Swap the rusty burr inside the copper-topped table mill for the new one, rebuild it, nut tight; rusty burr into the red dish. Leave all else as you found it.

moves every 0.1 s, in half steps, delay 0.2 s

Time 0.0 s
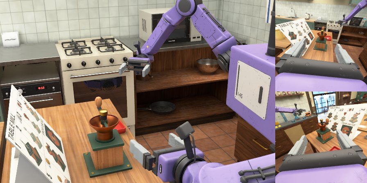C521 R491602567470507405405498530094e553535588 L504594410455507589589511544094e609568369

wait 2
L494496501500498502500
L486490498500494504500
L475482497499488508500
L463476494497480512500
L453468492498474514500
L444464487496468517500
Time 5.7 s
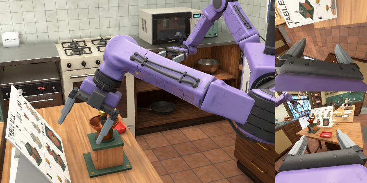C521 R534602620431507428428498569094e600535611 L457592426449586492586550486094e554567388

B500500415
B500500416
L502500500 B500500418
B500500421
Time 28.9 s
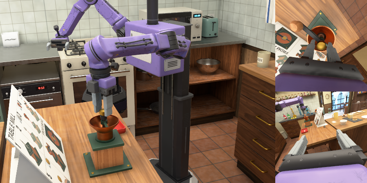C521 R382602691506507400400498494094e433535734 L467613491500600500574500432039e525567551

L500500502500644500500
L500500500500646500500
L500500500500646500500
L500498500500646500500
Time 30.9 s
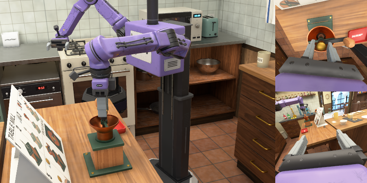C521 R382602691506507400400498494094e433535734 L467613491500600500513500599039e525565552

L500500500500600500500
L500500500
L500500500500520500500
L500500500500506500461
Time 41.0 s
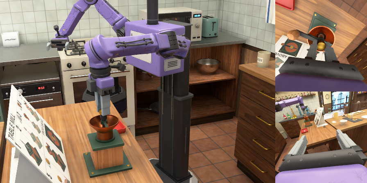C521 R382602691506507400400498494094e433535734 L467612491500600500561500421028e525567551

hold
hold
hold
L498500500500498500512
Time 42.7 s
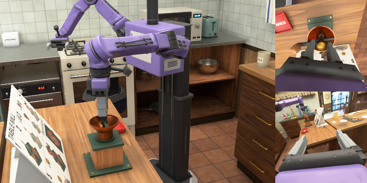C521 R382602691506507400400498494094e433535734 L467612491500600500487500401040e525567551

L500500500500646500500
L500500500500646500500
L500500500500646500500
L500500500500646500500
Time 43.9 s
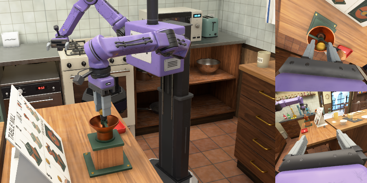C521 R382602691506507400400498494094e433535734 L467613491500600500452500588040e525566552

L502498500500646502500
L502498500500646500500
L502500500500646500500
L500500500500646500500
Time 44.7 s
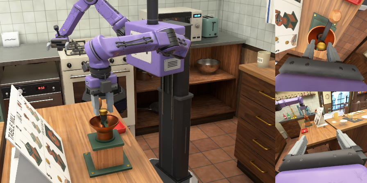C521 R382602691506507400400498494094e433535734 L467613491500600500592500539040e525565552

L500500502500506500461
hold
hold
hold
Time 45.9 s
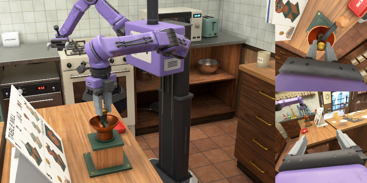C521 R382602691506507400400498494094e433535734 L467613491500600500556500583028e525565552

L498496500500354500500
L498496500500354502500
L498496500500354502500
L498496500500354502500
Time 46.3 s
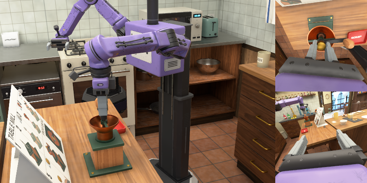C521 R382602691506507400400498494094e433535734 L467612491500600500486500599028e525565552

L498496500500354500500
L498494500500354500500
L498494500500354502500
L498494500500352502500
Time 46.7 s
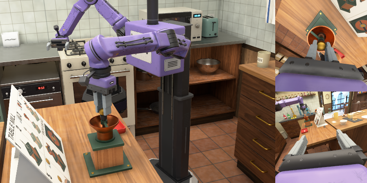C521 R382602691506507400400498494094e433535734 L467612491501600500417500556028e525566552

L500494500500352500500
L500494500500354500500
L500494500500354500500
L500494500498354500500
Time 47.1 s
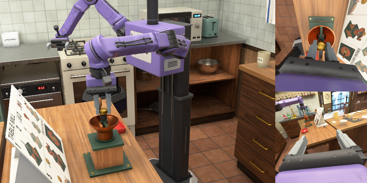C521 R382602691506507400400498494094e433535734 L467612491500600500403500476028e525566551

L500492500498354500500
L500492500500354500500
L500492500500354500500
L500492500500352500500
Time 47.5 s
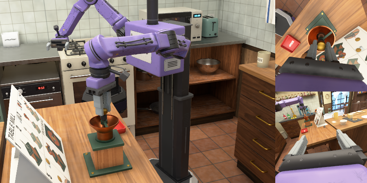C521 R382602691506507400400498494094e433535734 L467612491500600500452500412028e525566551

L500492500500352500500
L500492500498354500500
L500496502500362500500
L500500500500400500500
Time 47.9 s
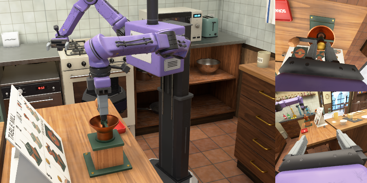C521 R382602691506507400400498494094e433535734 L467611491500600500534500406028e525567551

hold
L500500500
hold
hold
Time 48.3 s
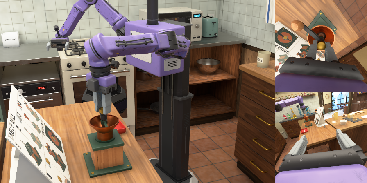C521 R382602691506507400400498494094e433535734 L467611491500600500577500436028e525567551

hold
L500478502500502500500
L497454506500506500500
L491424521500514500500
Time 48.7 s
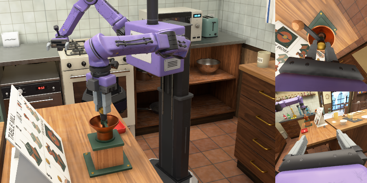C521 R382602691506507400400498494094e433535734 L467611491500600500578500437028e525567551

L481412543500522500500
L467430573500528500500e514450514
L452462601500530500500
L444490616500532500500
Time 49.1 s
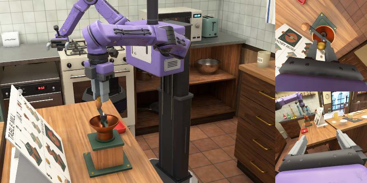C521 R382602691506507400400498494094e433535734 L465600495500600500572500431028e523563553

L441504624502532500500
L439508626502530500500
L439510628502530500500
L439512628502530500500
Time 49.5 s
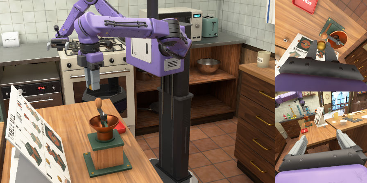C521 R382602691506507400400498494094e433535734 L456597514500600499558499419028e528557554

L439516626502532500500
L442534620500534500500
L445556610500538502500
L456584588502538502500
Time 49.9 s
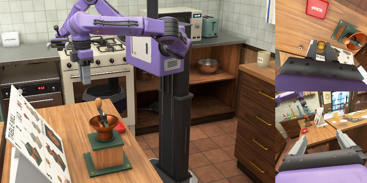C521 R382602691506507400400498494094e433535734 L446600535500600500543499410028e527555555

L468608564502538502500
L483626538502536500500
L490636519500534500500
L497640506500532502500
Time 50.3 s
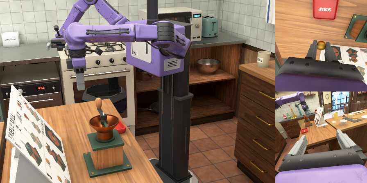C521 R382602691506507400400498494094e433535734 L438616550500600500520500402028e522561554

L500642502500530502500
L502640498500530502500
L502638498500530500500
L500622498500526500500
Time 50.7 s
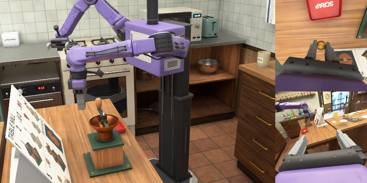C521 R382602691506507400400498494094e433535734 L438639550500600500503500400028e521571552

L500602500500522502500
L500574500
L502550500
L502526500500502500500
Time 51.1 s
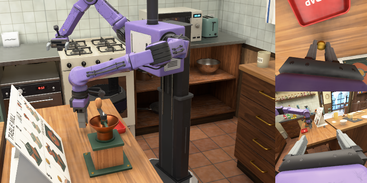C521 R382602691506507400400498494094e433535734 L438656550500600500490500401028e519577551

hold
hold
hold
L500500500500500500514
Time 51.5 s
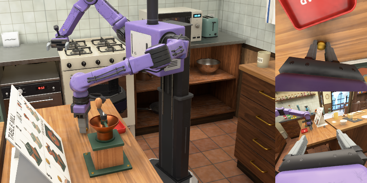C521 R382602691506507400400498494094e433535734 L438661550500600500488500401028e518580551

hold
hold
hold
L500496500500500500495
L502476500500502500500
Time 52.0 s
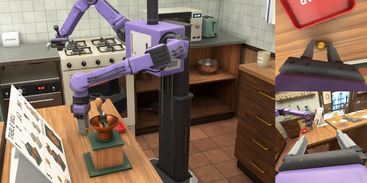C521 R382602691506507400400498494094e433535734 L438661550500600500488500401042e518580551

L502448498498506498500
L505414493495516495500
L507388489491526489500
L508370487488534485500
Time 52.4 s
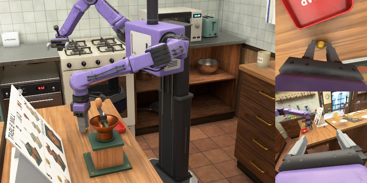C521 R382602691506507400400498494094e433535734 L438658550500600500487500401037e519579551

L510362485486538484500
L512360482486540484500
L513362478486540484500
L517368472486540482500
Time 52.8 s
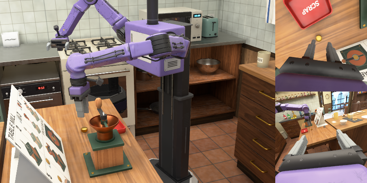C521 R382602691506507400400498494094e433535734 L439638548506600493470495405037e519568553

L519376461486542482500
L526392450486542482500
L533404438486542482500
L539422423486542482500
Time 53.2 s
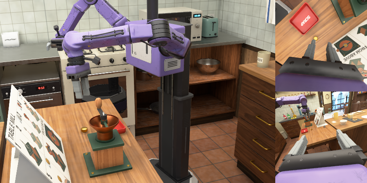C521 R382602691506507400400498494094e433535734 L442614543513598482446492416037e519554559

L545436410484542482500
L552454397484542482500
L557466386484542482500
L560478378486540482500
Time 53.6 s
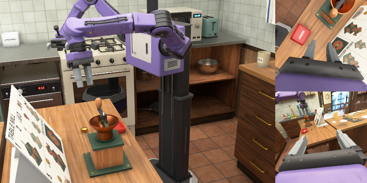C521 R382602691506507400400498494094e433535734 L447602532516595472429492430037e521549561

L561486374486540484500
L561492374486540484500
L560496378486538484500
L552496395486532486500
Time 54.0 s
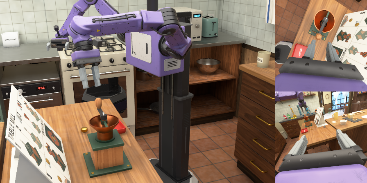C521 R382602691506507400400498494094e433535734 L457598513517590460414494450037e527548559

L538496419491526489500
L524498451493516495500
hold
hold
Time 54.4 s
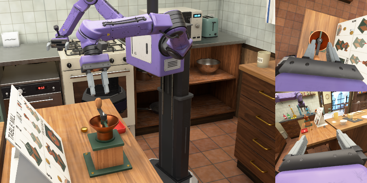C521 R382602691506507400400498494094e433535734 L466597494516586451405499468037e533550556

hold
hold
L500526496
L501552492500498500500
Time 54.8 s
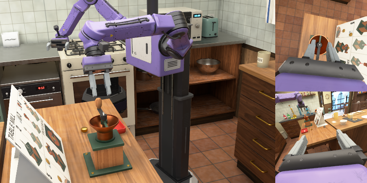C521 R382602691506507400400498494094e433535734 L467597492515585449404500471037e534550556

L503578490
L504586487500496500500
L505580489
L503564494
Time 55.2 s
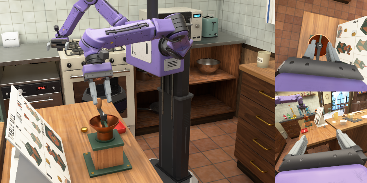C521 R382602691506507400400498494094e433535734 L467607490516585449405500470037e534554554

L502538498
L500518500
hold
L500502500500500500463
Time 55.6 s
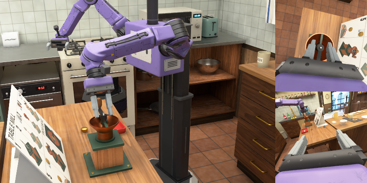C521 R382602691506507400400498494094e433535734 L468615489516585450405500469037e534558552

L500500500
hold
hold
L500496500
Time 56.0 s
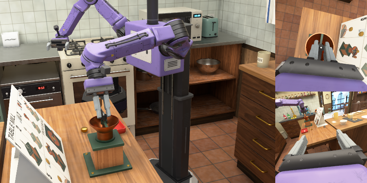C521 R382602691506507400400498494094e433535734 L468616489516585450405500469021e534558552

L500482500
L500464500
L500452500
L500448500
L500464502
L500480500
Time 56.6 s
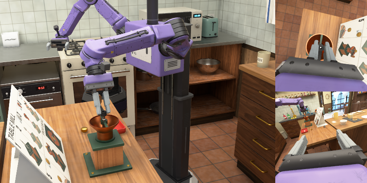C521 R382602691506507400400498494094e433535734 L468610489516585449405500469021e534555553

L500492500
hold
hold
hold
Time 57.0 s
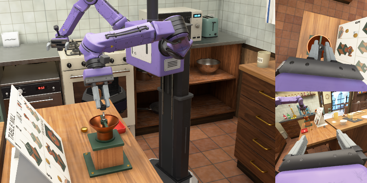C521 R382602691506507400400498494094e433535734 L468607489516585449405500469021e534554554

L482502520500506500500
L463504541500514500500
L436508568500522500500
L418510589500528500500
L407512600500532500500
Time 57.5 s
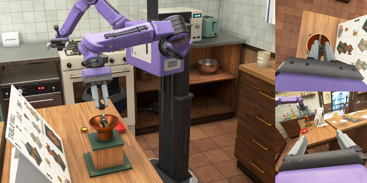C521 R382602691506507400400498494094e433535734 L465607492515585449404500472021e534554554

L402512607502534500500
L402512607502534500500
L402512607502536500500
L400514607500536500500
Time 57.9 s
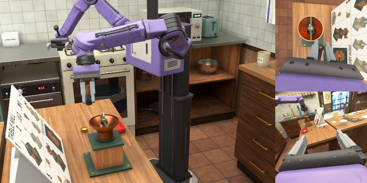C521 R382602691506507400400498494094e433535734 L451609507506584447401500488021e529553556

L402516607500536502500
L404528606500534502500
L410544602502532502500
L422572586502528500500
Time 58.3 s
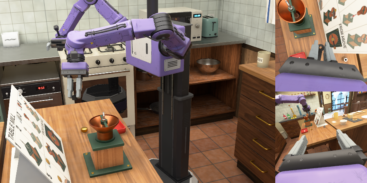C521 R382602691506507400400498494094e433535734 L435611524496585447400501508021e520552560

L436596568500522500500
L457618546500516502500
L475632527
L491640511
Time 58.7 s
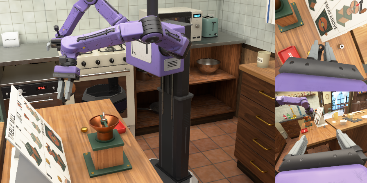C521 R382602691506507400400498494094e433535734 L421621540488585448403501525021e510556563

L499640504500502500500
L502628500
L502608500
L502578498
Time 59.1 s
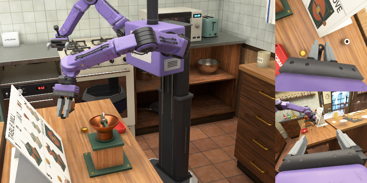C521 R382602691506507400400498494094e433535734 L418643543485585449404500528021e504567563

L502552498
L502528500
L502512500
hold
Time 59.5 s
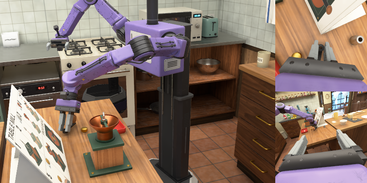C521 R382602691506507400400498494094e433535734 L418658543485585449404500529021e501575563

hold
L500502500500500500516
hold
hold
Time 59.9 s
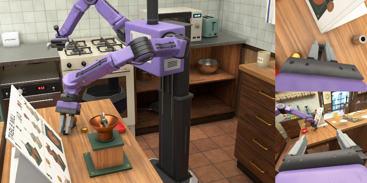C521 R382602691506507400400498494094e433535734 L418660543485585449404500529021e501576563

hold
L502496498
L507476493
L514450484
L523416475
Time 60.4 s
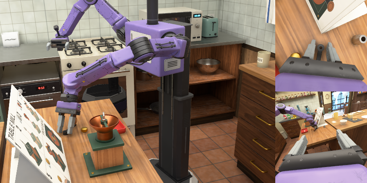C521 R382602691506507400400498494094e433535734 L418660543485585449404500529037e501576563

L530392468
L538378461500498500500
L543374454500496500500
L552378445500490500500
